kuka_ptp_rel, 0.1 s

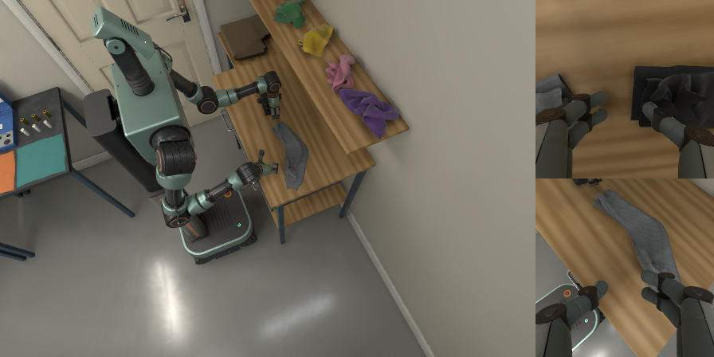R joints -25 4 133 27 -77 40, 379 -150 933, 46 41 -79, 78 -62 13, 39, tips 0 -29 146, 12 27 147, -12 28 147. L joints 23 -7 70 -8 -94 -99, 543 194 833, 0 3 -100, 19 98 3, 42, tips 0 30 145, 12 -29 147, -12 -28 147. Torso joints 806. Base. Camera 206 -791 2148, 11 43 -90, 93 -37 -6

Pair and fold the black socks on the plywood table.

R: GRIP(39.6)
L: PTP_REL {A1 -0.09, A2 0.09, A3 -0.31, A4 0.08, A5 0.40, A6 0.01}
L: GRIP(42.7)
